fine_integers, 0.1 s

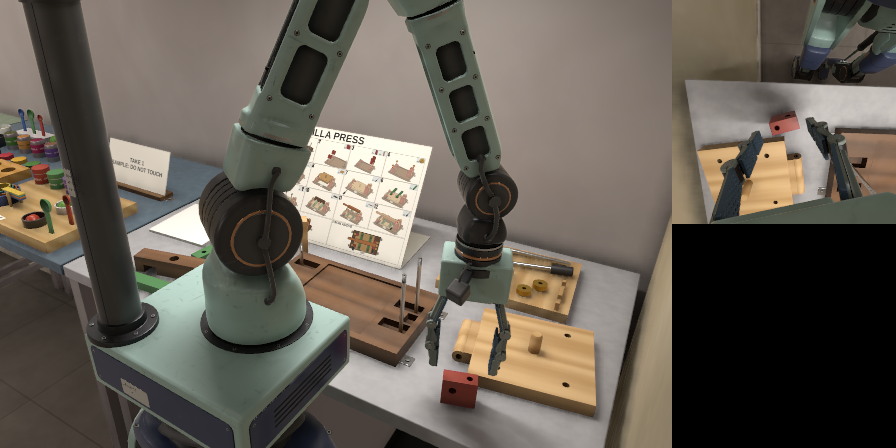R 244 -221 942, 0 0 -100, -32 95 0, 76. Base. Camera -404 -411 1500, 75 49 -45, 55 -84 0
24379,-22101,94218,5151,-30973,31,7638,0,0,0

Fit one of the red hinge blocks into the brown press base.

24438,-22030,91873,5166,-30978,42,7638,0,0,0
